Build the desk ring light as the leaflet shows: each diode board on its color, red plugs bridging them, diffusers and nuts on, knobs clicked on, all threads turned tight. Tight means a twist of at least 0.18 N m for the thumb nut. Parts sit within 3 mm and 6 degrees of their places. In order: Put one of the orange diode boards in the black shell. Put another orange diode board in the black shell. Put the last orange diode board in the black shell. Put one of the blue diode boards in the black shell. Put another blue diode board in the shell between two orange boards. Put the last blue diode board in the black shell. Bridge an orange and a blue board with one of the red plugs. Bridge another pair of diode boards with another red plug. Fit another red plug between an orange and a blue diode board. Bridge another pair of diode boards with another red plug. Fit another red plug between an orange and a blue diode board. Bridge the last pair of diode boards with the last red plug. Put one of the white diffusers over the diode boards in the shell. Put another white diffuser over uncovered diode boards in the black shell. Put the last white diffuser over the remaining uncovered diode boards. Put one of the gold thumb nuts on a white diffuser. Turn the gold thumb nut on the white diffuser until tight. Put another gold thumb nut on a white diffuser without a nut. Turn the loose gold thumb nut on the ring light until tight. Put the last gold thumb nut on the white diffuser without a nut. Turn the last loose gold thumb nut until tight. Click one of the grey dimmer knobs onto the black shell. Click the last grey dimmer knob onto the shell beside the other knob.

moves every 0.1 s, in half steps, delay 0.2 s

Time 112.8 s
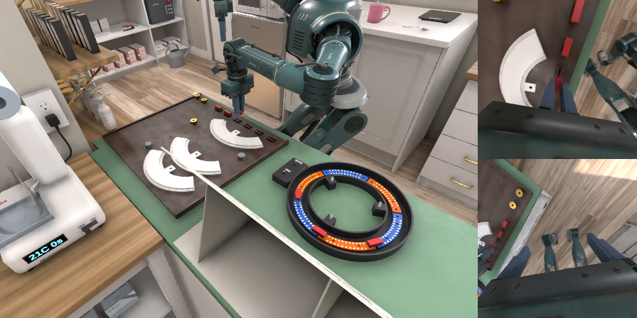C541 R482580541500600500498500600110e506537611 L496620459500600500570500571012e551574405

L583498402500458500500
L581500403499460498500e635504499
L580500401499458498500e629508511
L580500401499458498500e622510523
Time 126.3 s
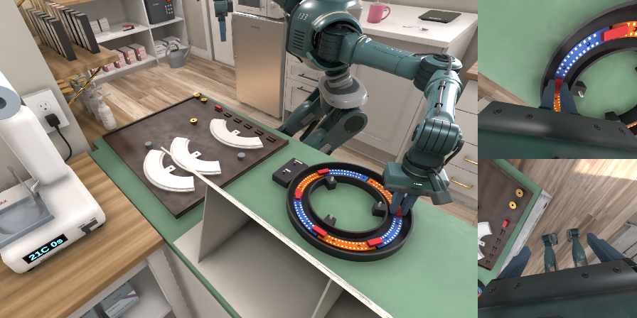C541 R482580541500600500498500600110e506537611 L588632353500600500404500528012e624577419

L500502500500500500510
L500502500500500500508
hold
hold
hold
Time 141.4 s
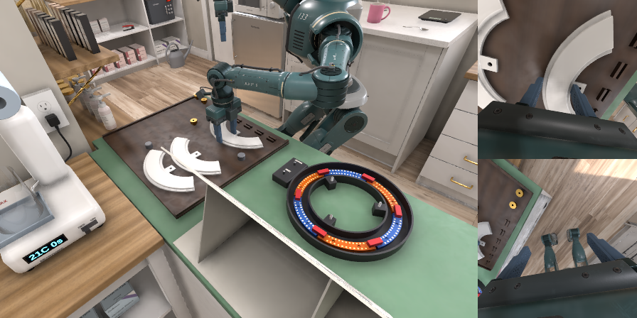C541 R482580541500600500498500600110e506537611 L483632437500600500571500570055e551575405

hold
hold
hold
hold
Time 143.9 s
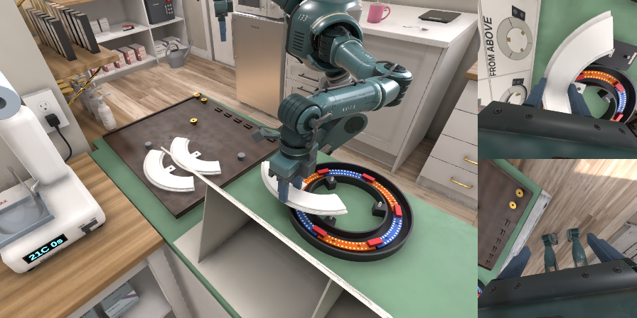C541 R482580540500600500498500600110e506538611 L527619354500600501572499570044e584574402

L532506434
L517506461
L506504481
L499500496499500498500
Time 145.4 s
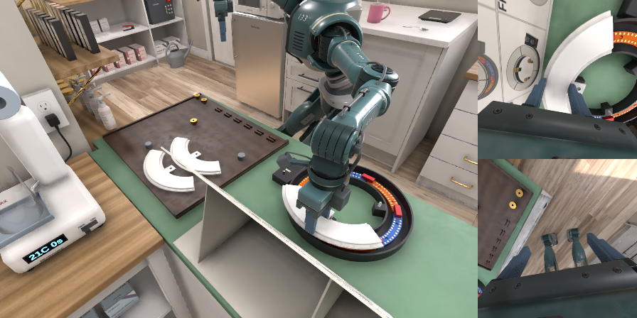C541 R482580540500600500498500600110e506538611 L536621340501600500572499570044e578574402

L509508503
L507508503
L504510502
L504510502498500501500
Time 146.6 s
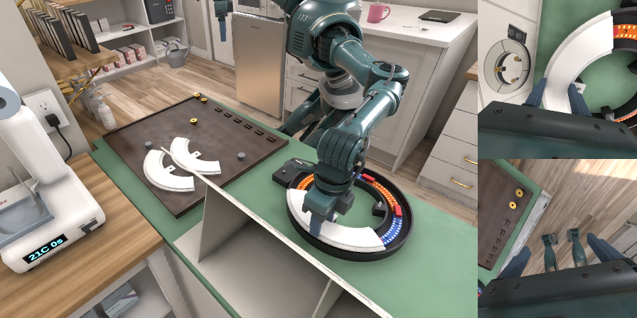C541 R482580540500600500498500600110e506538611 L539627341500600499572500570044e583574402

hold
hold
L500500500500500500500
hold
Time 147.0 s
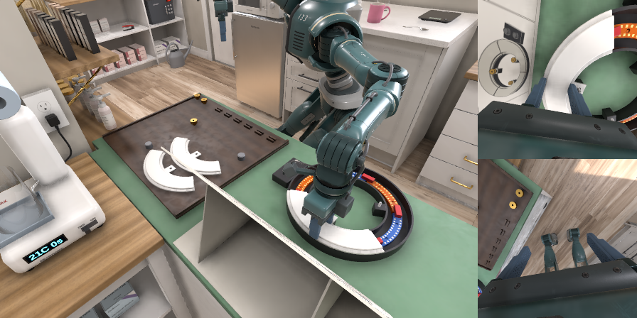C541 R482580541500600500498500600110e506538611 L539628341500600500572500569044e583574402

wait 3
L500500500500500500510
L500500500500500500508
hold
hold
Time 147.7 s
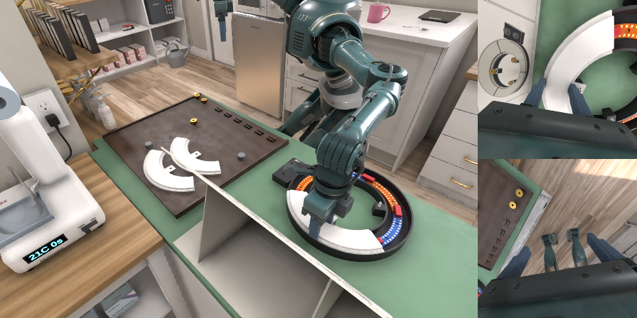C541 R482580541500600500498500600110e506538611 L539628341500600500572500570052e583574402

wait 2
L500486500498500501500
L495472503498496501500
L473468521500474500500
L450472540500450500500
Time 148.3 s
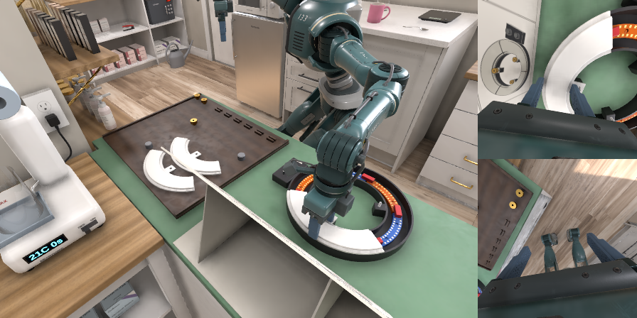C541 R482580540500600500498500600110e506538611 L538625341500600500571500570052e583574402

L433484551500434500500
L428494557501426502503
L424500559501424502500
L424500559501424502500
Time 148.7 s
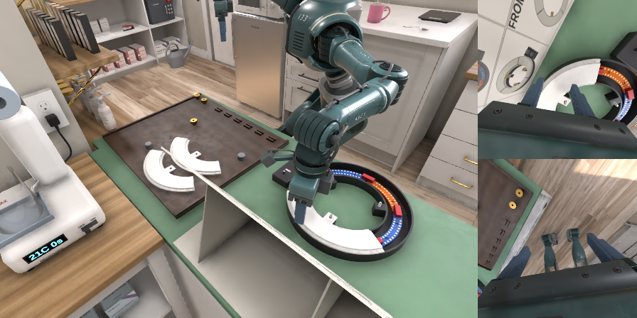C541 R482580541500600500498500600110e506538611 L524621353500600499528501596055e581573402

L424500559503422501500
L424502559503422501500
L424502559500422500500
L424500559500424500500
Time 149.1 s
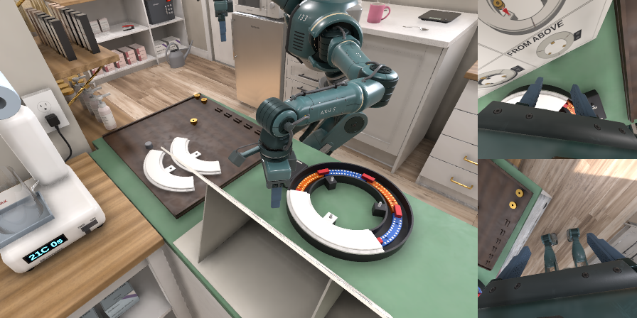C541 R482580541500600500498500600110e506538611 L510621364500600500479500598055e574574401

L426500558501424502500
L426500558501424502500
L426500558501422502500
Re500500500 L423500558501422502500e440498512
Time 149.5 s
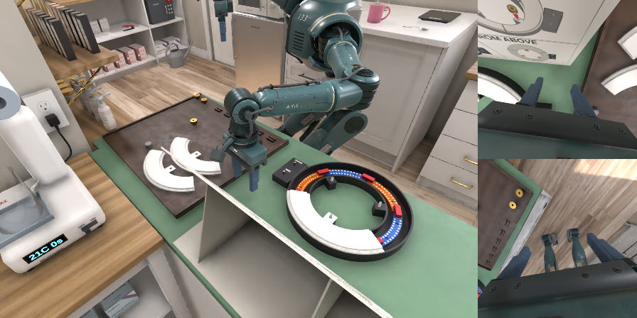C541 R482580540500600500498500600110e506538611 L494621376501600500430501572055e564575402

L425500557500424500500
L423498558500424500500
L424502559501422502500
L424502559501422502500
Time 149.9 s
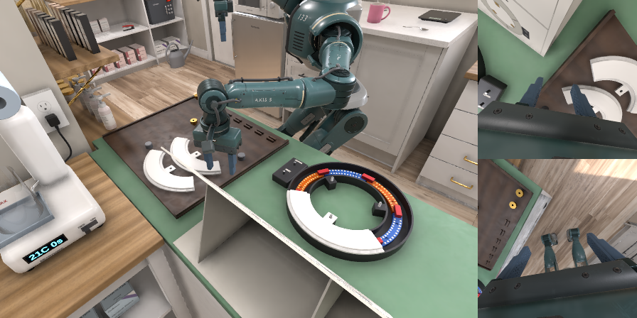C541 R482580541500600500498500600110e506538611 L476621391501600500401501516055e550575406

L426500558501424502500
L426500558500424500500
L426504555500426500500
L433506551501432502500e438496540
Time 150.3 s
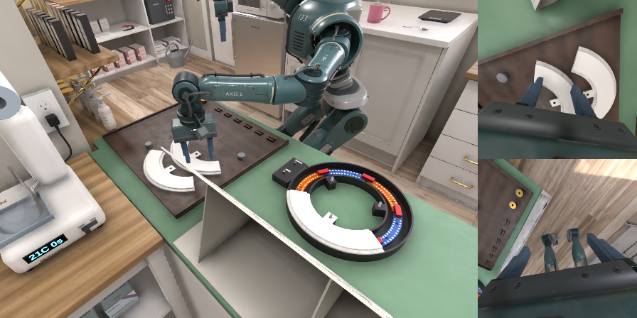C541 R482580540500600500498500600110e506538611 L462621402501600501405501468055e535576412

L451510538501450502500
L471512522498470501500
L487512509498486501500
hold
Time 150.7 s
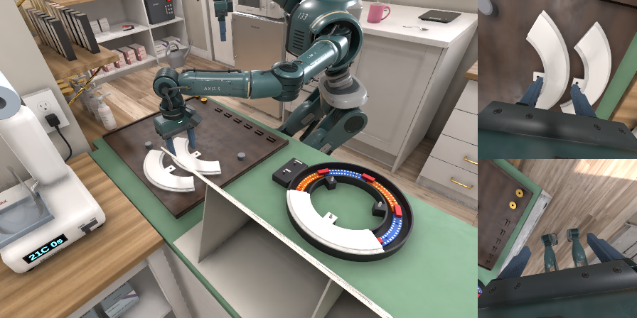C541 R482580541500600500498500600110e506537611 L451623410501600501424501435055e525576419

hold
hold
hold
hold
hold
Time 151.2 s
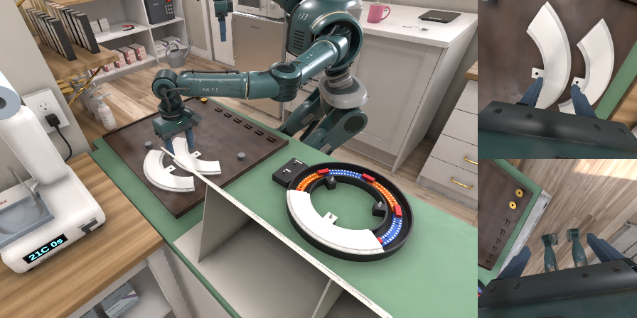C541 R482580541500600500498500600110e506537611 L451624410500600500425500434055e525576420

L501508502
L501516502
L502524503
L502528503
L501526502
L500520500
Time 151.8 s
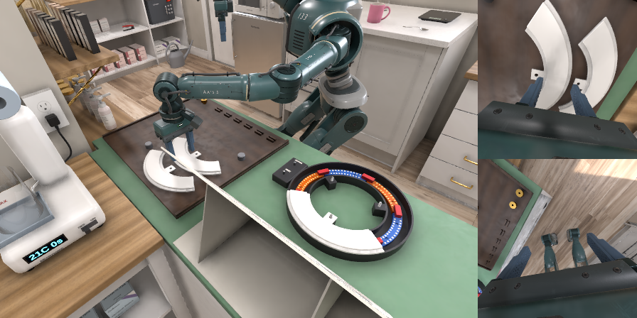C541 R482580541500600500498500600110e506537611 L451628411500600500425500434055e526578419

L500514500
L500508500
hold
hold
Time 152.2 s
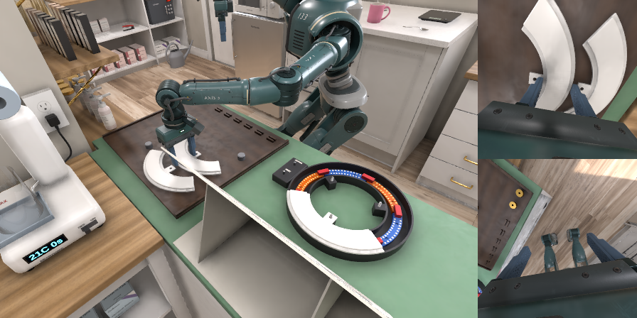C541 R482580541500600500498500600110e506537611 L451632411500600500425500434055e526580419

L500500500500500500479
hold
hold
hold
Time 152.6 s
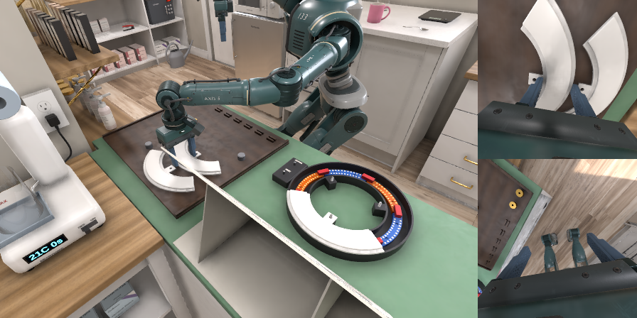C541 R482580541500600500498500600110e506537611 L451632411500600500425500434047e526580419

hold
hold
L500484500
L504466499500502500500
L522446497500512500500
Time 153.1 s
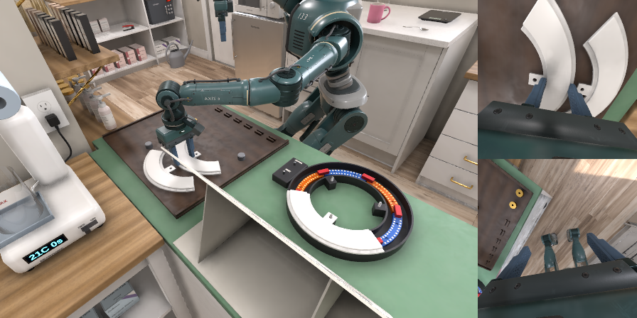C541 R481580540500600500498500600110e506537611 L451631411500600500425500434044e526580419

L546438493499526498500
L579452487499546498500
L607474482502564499500
L625492480502574499500
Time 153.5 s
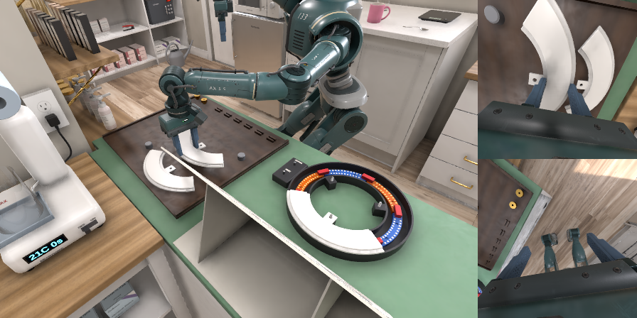C541 R481580541500600500498500600110e506537611 L460620409500600499414500449044e535576413

L629498479502576499500
L627502481501576497500
L629502479501576497500
L627500481501576497500e627488491
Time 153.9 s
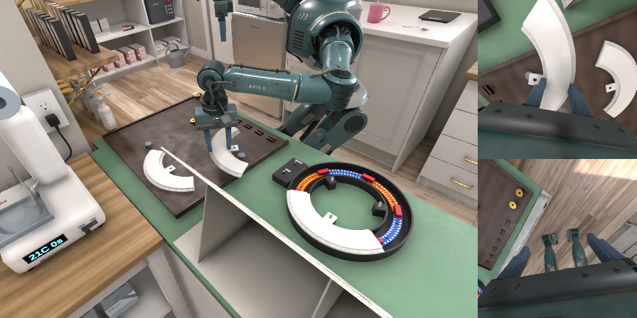C541 R481580540500600500498500600110e506537611 L486619404499600499400499501044e561575403

L629500479502576499500e628494502
L629500479502576499500e627496512
L627500481501576497500e623494524
L626500482499576498500e619492535
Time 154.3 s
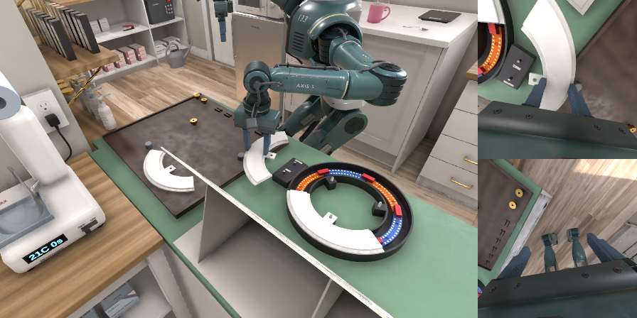C541 R482580540500600500498500600110e506538611 L513619400499600499416500554044e588573403

L626502479499574498500e615498544
L616500481500568500500
L601502484502560499500
L570506489502544499500
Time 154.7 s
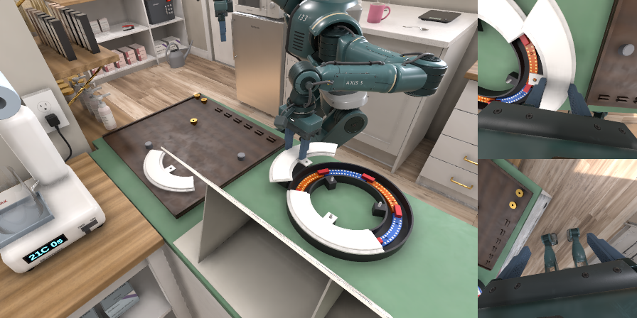C541 R482580540500600500498500600110e506537611 L539619395499600499455500589044e613572412

L543508492499528498500
L519506496
hold
L500498500500500500500
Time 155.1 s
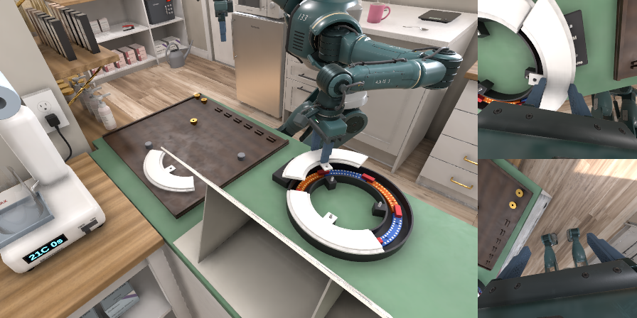C541 R482580541500600500498500600110e506537611 L550620394500600499476501597044e622572417

L499498498
hold
hold
hold
L502500499
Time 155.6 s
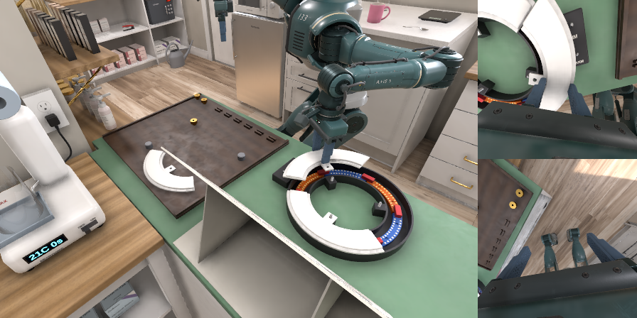C541 R482580540500600500498500600110e506537611 L550620393500600499476500597044e621572417

L504502495
L506502491
L508502490
L506504491
L506504491
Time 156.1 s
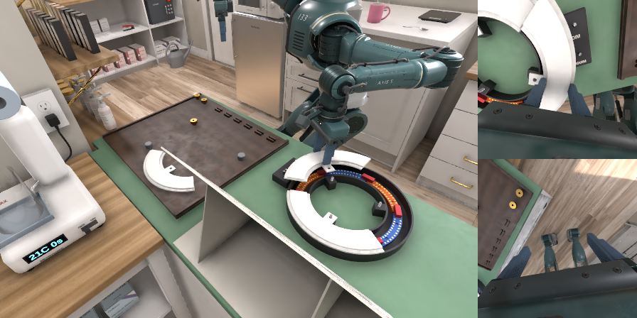C541 R482580540500600500498500600110e506537611 L551620392500600500476500597044e622572417

L506504491
L505506494502502499500
L504508495e503508501
L504510495
